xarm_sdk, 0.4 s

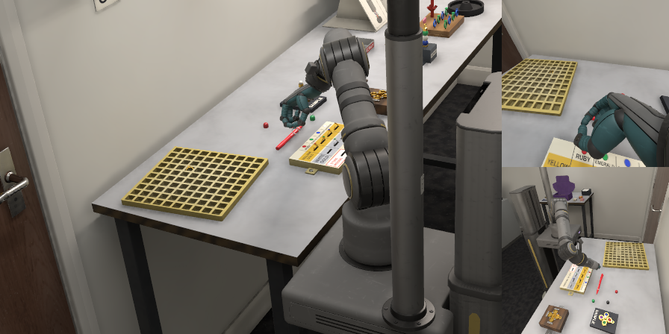R 415 -334 916, -12 63 -76, 94 -17 -30, 0, tips 15 31 90, 16 44 91, 5 36 57. Base. Camera -466 1201 1844, 48 -72 -50, -86 -49 -11
arm.set_servo_cartesian([414.6, -334.4, 915.9, -158.8, -35.1, 67.0])
arm.set_gripper_position(0)
arm.move_thumb(14.5, 30.9, 90.2)
arm.move_index(15.8, 44.1, 91.4)
arm.move_middle(5.4, 36.5, 57.1)
base.move(0.0, 0.0, 0.0)

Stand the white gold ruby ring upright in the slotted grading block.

arm.set_servo_cartesian([413.8, -353.5, 919.0, -147.9, -43.3, 46.4])
arm.set_gripper_position(5)
arm.move_thumb(14.7, 33.1, 89.2)
arm.move_index(15.8, 41.4, 90.4)
arm.move_middle(5.3, 36.5, 57.8)
